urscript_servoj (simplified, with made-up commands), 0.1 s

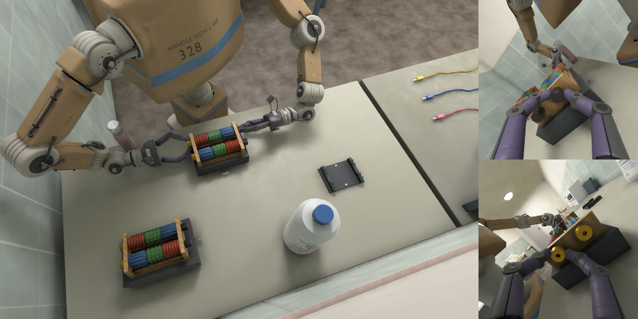R joints 10 73 -103 110 50 42 169, 189 -220 74, 51 86 0, 61 -36 -70, 19, tips 0 -18 146, 0 17 146. L joints 58 11 -98 55 -28 69 74, 286 -50 74, -51 -86 0, -61 36 -71, 17, tips 0 16 146, 0 -17 146. Torso joints 538. Base. Camera 628 -444 882, -30 33 -90, 75 66 0
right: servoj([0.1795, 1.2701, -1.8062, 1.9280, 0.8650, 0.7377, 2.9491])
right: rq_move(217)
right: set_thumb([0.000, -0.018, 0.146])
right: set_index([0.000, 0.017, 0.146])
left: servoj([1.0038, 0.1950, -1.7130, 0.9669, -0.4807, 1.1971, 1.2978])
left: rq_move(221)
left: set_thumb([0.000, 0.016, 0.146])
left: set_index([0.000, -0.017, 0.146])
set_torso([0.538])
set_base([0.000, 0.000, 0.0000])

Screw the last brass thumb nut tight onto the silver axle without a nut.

right: servoj([0.1777, 1.2705, -1.8077, 1.9265, 0.8687, 0.7410, 2.8780])
right: rq_move(216)
right: set_thumb([0.000, -0.020, 0.146])
right: set_index([0.000, 0.019, 0.146])
left: servoj([0.9988, 0.2004, -1.6908, 0.9720, -0.5192, 1.1852, 1.3458])
left: rq_move(219)
left: set_thumb([0.000, 0.018, 0.146])
left: set_index([0.000, -0.020, 0.146])
set_base([0.000, 0.000, -0.0002])
